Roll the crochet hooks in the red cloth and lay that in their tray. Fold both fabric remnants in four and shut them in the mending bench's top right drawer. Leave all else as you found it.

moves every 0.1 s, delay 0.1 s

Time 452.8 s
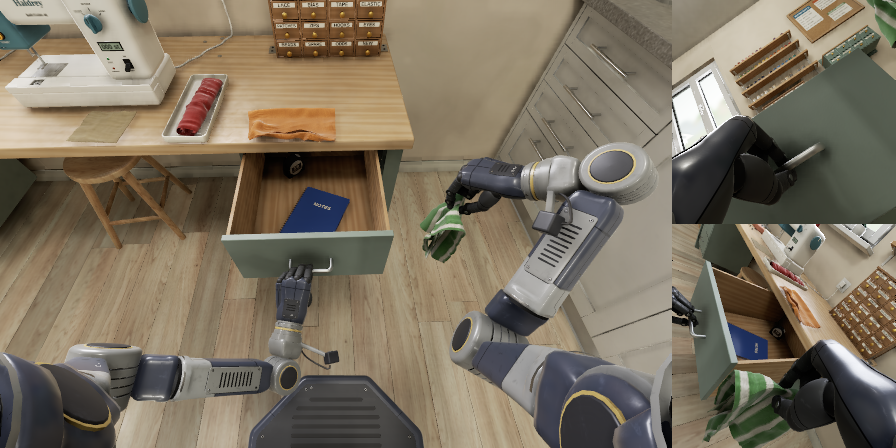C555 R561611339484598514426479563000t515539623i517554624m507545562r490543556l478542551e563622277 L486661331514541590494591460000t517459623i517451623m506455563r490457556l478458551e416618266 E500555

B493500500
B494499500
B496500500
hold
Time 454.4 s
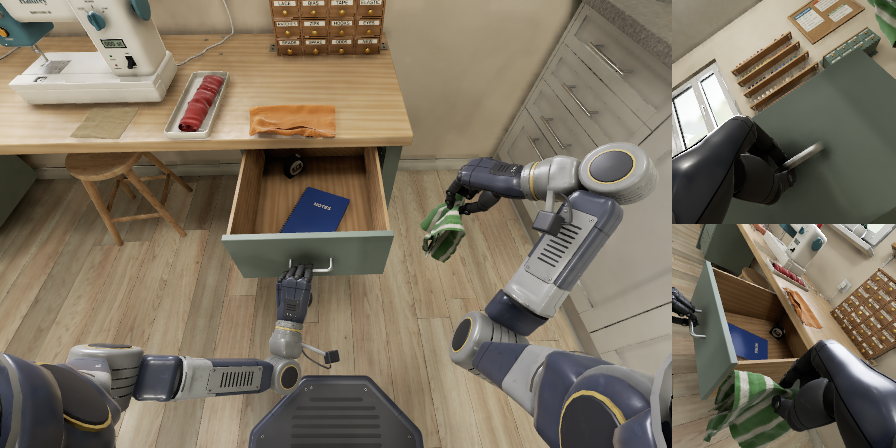C555 R558611342484598514425479562000t515539623i517554624m507545562r490543556l478542551e561622279 L484662333513540591494592460000t516460623i517450624m506457568r490459560l479460555e415619266 E500555

Lm500500497r500500497
Lt500492497i500505498m500500503r500500503l500500502
Lt502479491i503516492m500500502r500500502l500500502
Lt504467483i506527483m500499499r500499499l500499499
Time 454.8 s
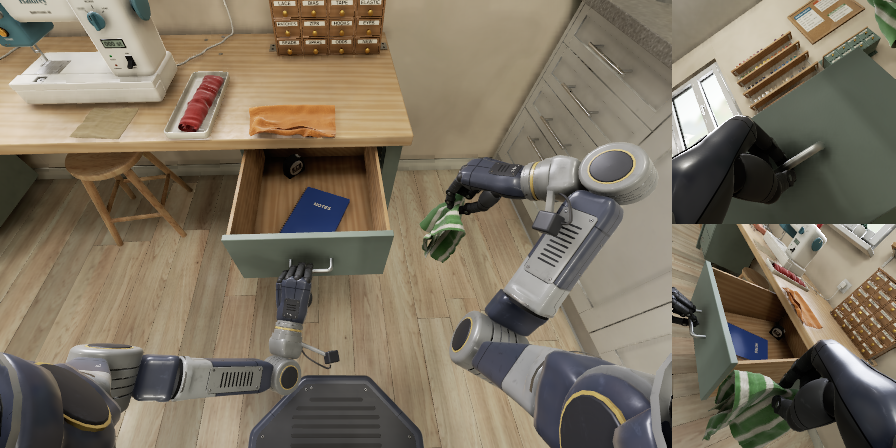C555 R558611342484598514425479562000t515539623i517554624m507545562r490543556l478542551e561622279 L484662333513540591494592460000t515459623i517450624m506457571r490460562l479460557e415619266 E500555

Lt504467482m500500497r500500497
Lt504470484i506526484r500500498
L499498499500500500500t502486494i502511495m500501502r500500502l500500501
Lt500503501i499495502m500500505r500500502l500502503
Lt500511501i498487502r500500502l500501504
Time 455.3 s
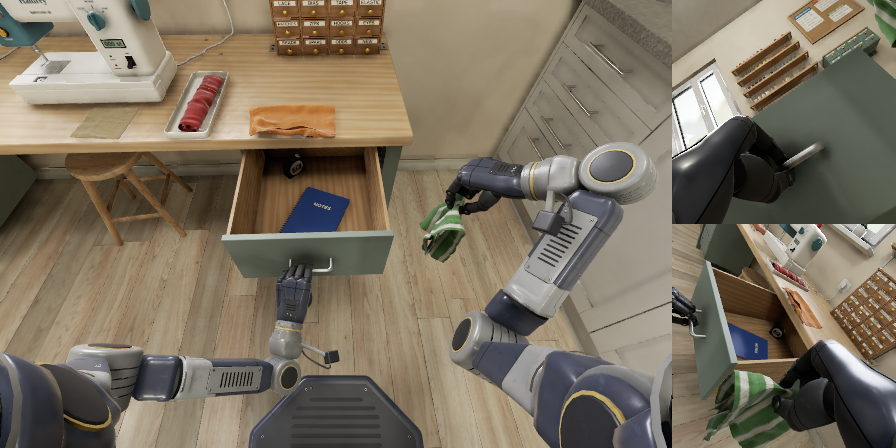C555 R558611342484598514425479562000t515539623i517554624m507545562r490543556l478542551e561622279 L484662333513540591494592460000t515459623i517450624m507457569r490459561l478459555e415619266 E500555

Lr500500502l501501503
Lt500508500m500500501r500500502
Lt500503500m500500501r500500502
Lr500500502
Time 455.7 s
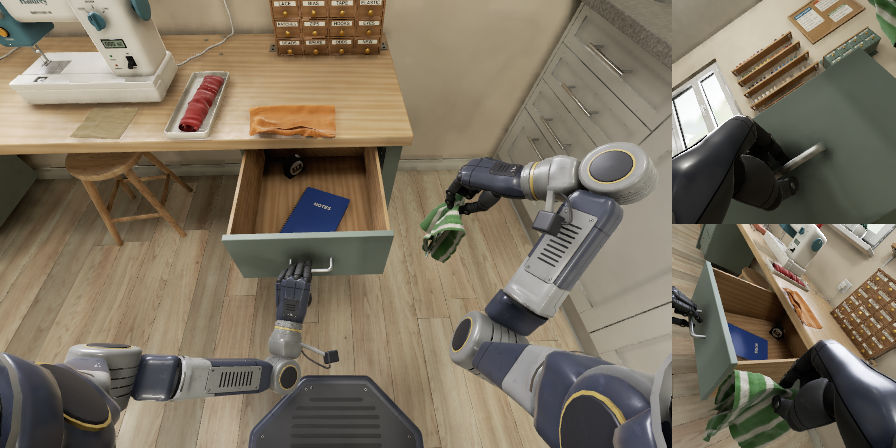C555 R558611342484598514425479562000t515539623i517554624m507545562r490543556l478542551e561622279 L484661333513540591494592460007t515469624i515438625m507456573r490459564l479461559e414619267 E500555

hold
Lt500508500i500491500r500501501
Lt500509500i500490500
hold
hold
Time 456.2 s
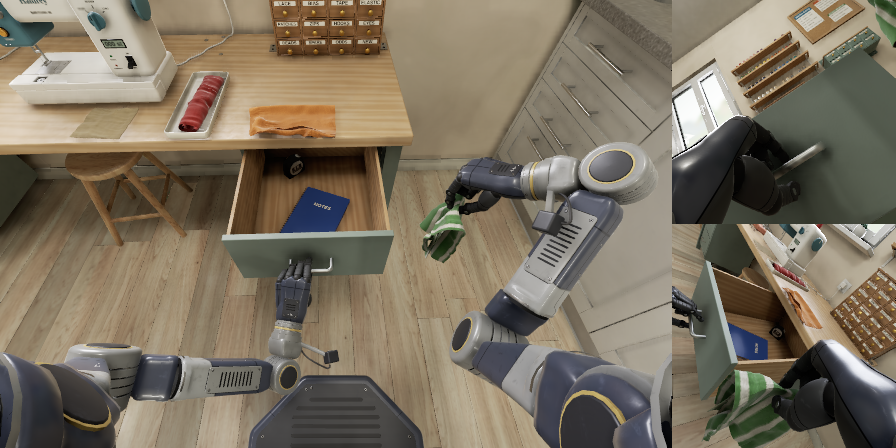C555 R558611342484598514425479562000t515539623i517554624m507545562r490543556l478542551e561622279 L484661333513540591494591460017t515476624i515431626m507456574r490460566l479461559e414619267 E500555

hold
Li499498500
hold
Li499498500
Li500498500
hold
Li500497500
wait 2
L500500499501501500500
L500500498503502499500
